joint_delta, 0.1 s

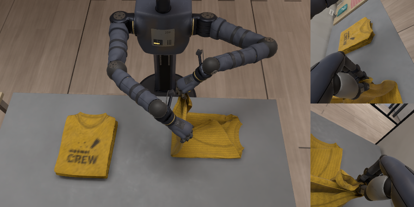R joints 95 -1 -76 45 101 -67 -26, 647 116 1070, 1 6 -100, 34 94 6, 0, tips 14 40 125, 23 52 126, 3 52 125, -13 47 122, -28 49 110. L joints 106 55 -88 118 112 -63 -11, 428 111 1070, 0 0 -100, -26 96 0, 0, tips 14 -38 125, 21 -52 126, 4 -51 125, -12 -47 122, -28 -49 109. Torso joints 656. Base. Camera 1099 54 2179, -48 -6 -88, -5 100 -4

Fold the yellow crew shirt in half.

R499505500507500500502500t504533483i496481491m501491495r500500500l500500500 L500499500500500500501500t505467484i498520491m501508496r500500500l500500500 B500500500
